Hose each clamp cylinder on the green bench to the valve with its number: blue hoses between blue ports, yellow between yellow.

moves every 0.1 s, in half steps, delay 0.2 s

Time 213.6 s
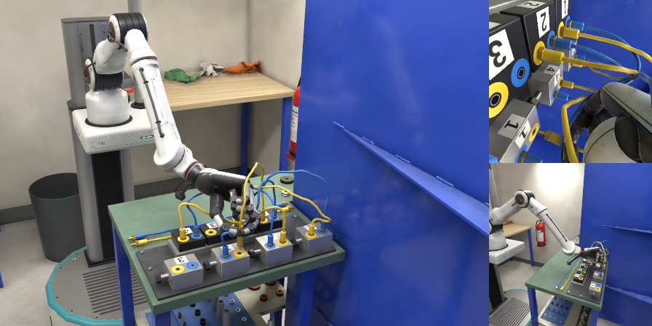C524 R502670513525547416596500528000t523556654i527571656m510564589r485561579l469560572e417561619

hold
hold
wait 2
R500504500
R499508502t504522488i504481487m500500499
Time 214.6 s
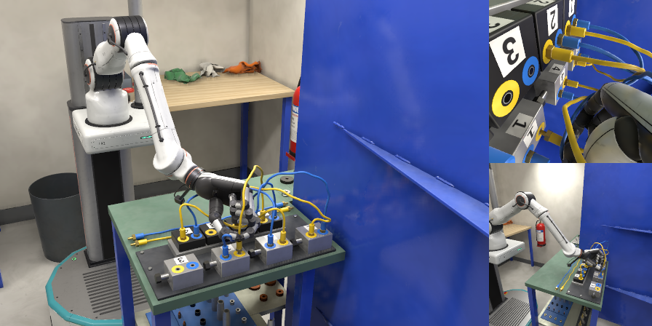C524 R502672513525547415596500528000t523556655i527572656m510564588r485562578l468560572e417563618

R498508508t504521488i504481487m500500501r500500501
R499510511t505523487i505479486
R498510508t505526485i505477484
hold
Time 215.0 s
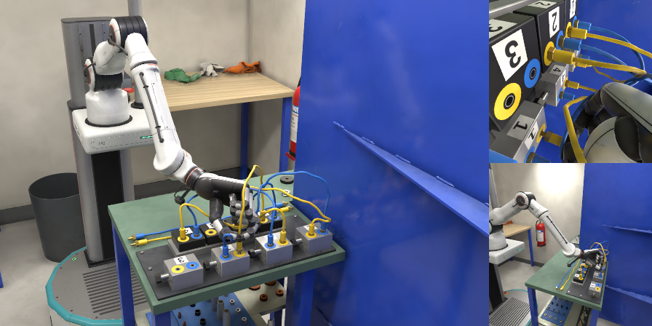C524 R502672513525547415596500529000t523556655i527572656m510564588r486562579l469560572e418564618

hold
R494518506t505525485
R493526508
R494528506
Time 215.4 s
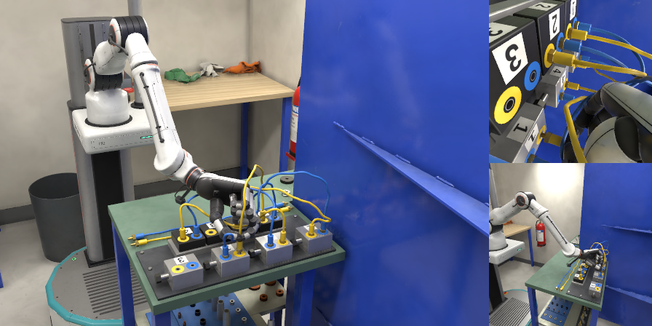C524 R503673514525547415596500528000t523556654i527572656m510564589r486561579l469560572e418564618

R494532506
R494534506
R495530504
hold
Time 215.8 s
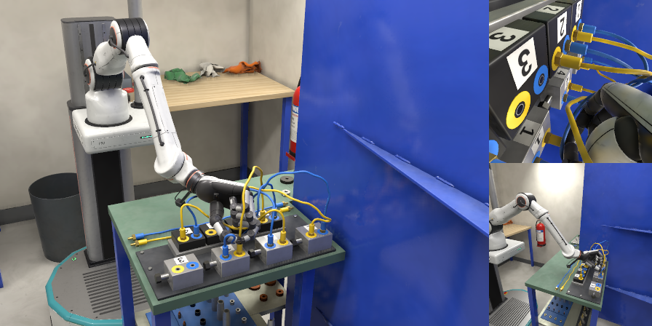C524 R503675514526546415596500529000t523556654i527572656m510564589r486561579l469560572e418565617

hold
R494518506
R494504506
R495498504
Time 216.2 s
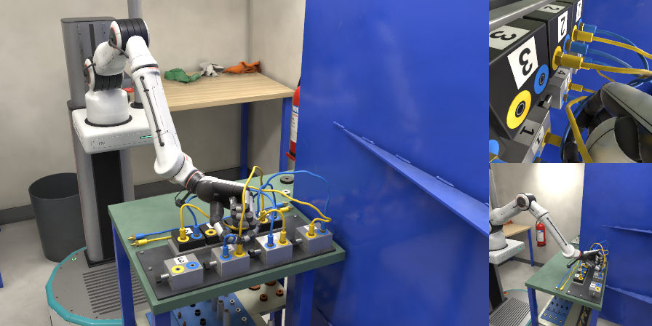C524 R503675514526546415596500529000t523556654i527572656m510564589r486561579l469560572e419565617

R495492504
R495492504
hold
hold
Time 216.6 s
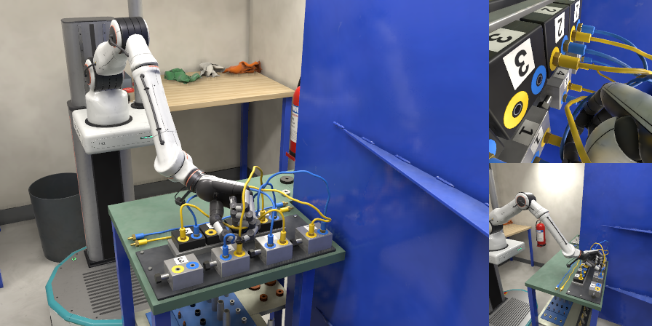C524 R502674515525547416596500528000t523556655i527572656m510564589r486561579l469560572e418564618

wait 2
R496498503t504517490i503486490m499500503r500499502l501499502
Rt502500497i500504497m499498510r500498506l501497506
Rt501488500i498517500m499499510r500495510l502495509
R497498505t501486501i497519501m500499512r500497511l501497509
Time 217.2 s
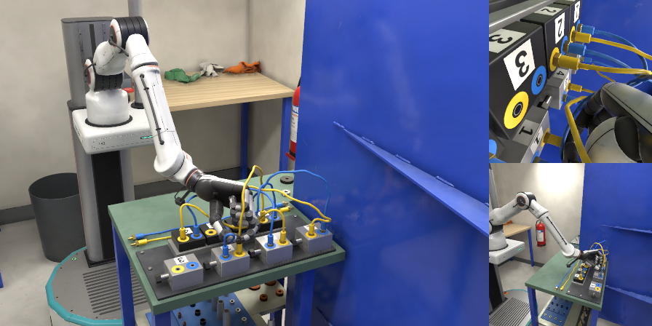C524 R502674515525547415596500528000t523556655i527572656m509564589r486561580l469559573e418564618

R497496510t501485502i497516502
R492496523t500486503i498511501m500499505r500500503l500501504
R481490533t501487503i499507500m500500502r500500502
R457476527t500489503
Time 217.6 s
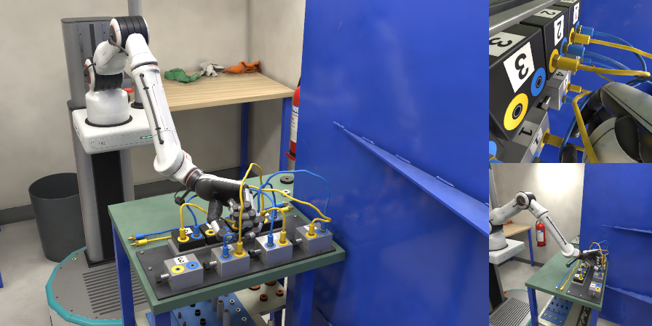C524 R502674516525547415596500529006t524549652i525590656m509562603r486557592l470555583e418563618

R431462509i499502500
R419446493t500504500i501496498m500500499r500500499l501500499
R418432486t500515496i502487495m500500496r500501496l501500496
R430410486t502525491i504479491m500500495r500500496
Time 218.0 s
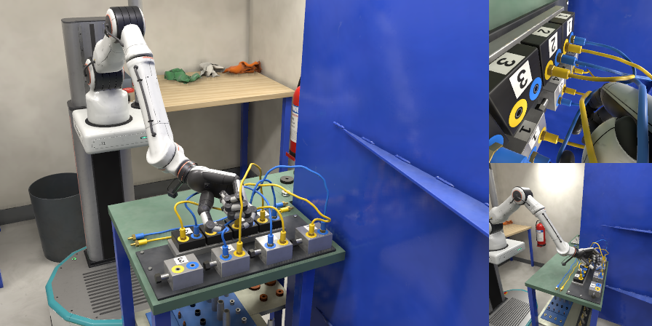C524 R494669520525547415596500528017t525541654i524595656m509562605r486557594l470556585e413556621

R448398494t503523490i504480491m500500495r500500496l501500496
R466388504t499488505i498507505m500500503r500500503l500500503
R476392518502502501500t498483506i497513508m500499505r500500503l500500503
R472416546509508496500t498484506
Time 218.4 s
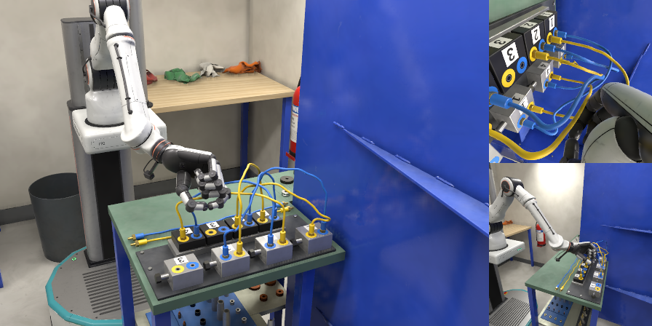C524 R481655518526547415596499529000t526559648i527579650m509562601r486557590l470556581e403544627

R463446573517516491500m500500502r500500502l500500501
R462462584521520487500
R466468580523522483500
R474474579525522480500
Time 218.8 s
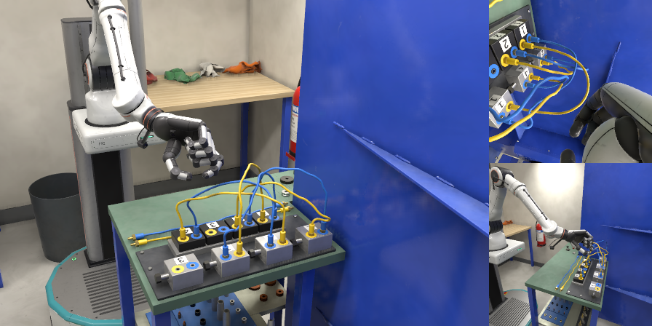C524 R473635528523551417597494523011t524543655i525590656m509561605r486557593l470556584e396532642

R480478580527522481500
R490484579527520481500
R500490581527518481500
R515502580530516480500
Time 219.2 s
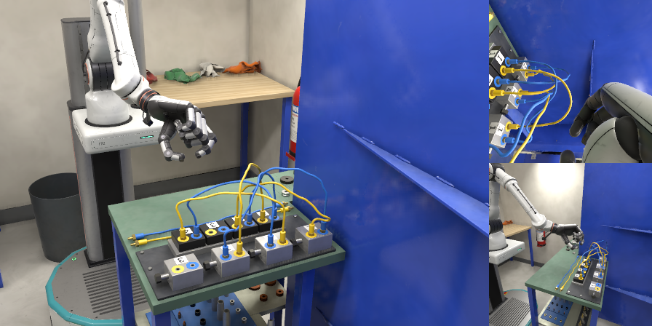C524 R467630545518563424597478505012t524543655i525590656m509561605r486557594l470556585e390524658

R529510574530514480500
R542518565530512480500
R548522557530512480500
R552530550531512481500
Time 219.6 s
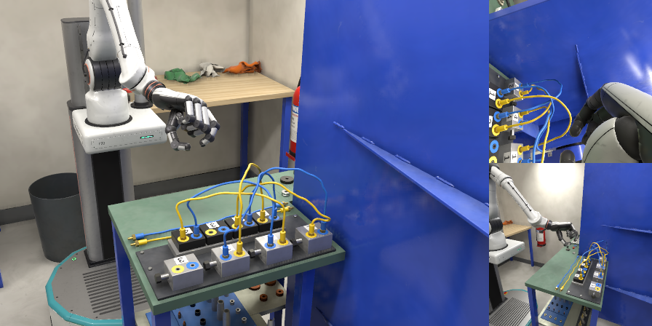C524 R471631563519575436593464487012t524543655i525590656m509561605r486557594l470556585e387521668

R555532545531512481500
R555534540530512483500
R558538540530512483500
R557540537530514483500
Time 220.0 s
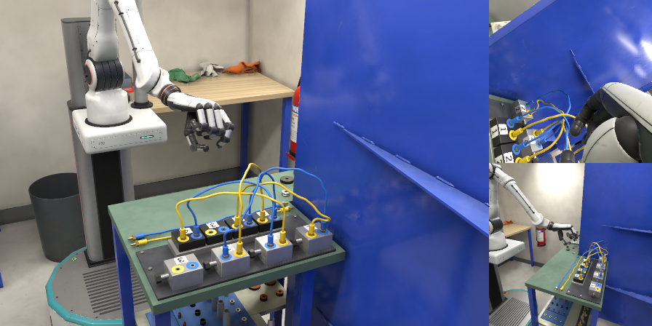C524 R482638574525584452585457469012t524543655i525590656m509561605r486557594l470556585e391522667

R557542534530514483500
R556546531529516484500
R555548529529516484500
R553552528529518484500
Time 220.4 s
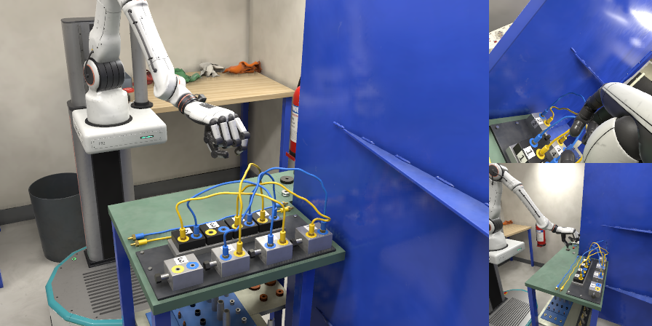C524 R496647583532590470575457450012t524543655i525590656m509561605r486557594l470556585e400525662

R550554526528520486500
R550556526527520488500
R548560525527520488500
R545564523527522488500
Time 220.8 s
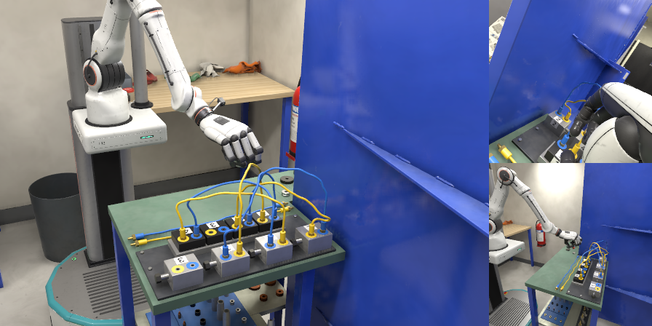C524 R508659590538591486562463430012t524543655i525591656m509561605r486557594l470556585e411531657

R540568523526522490500
R534572521522518494500
R527572522515514497500
R518556517509506500500
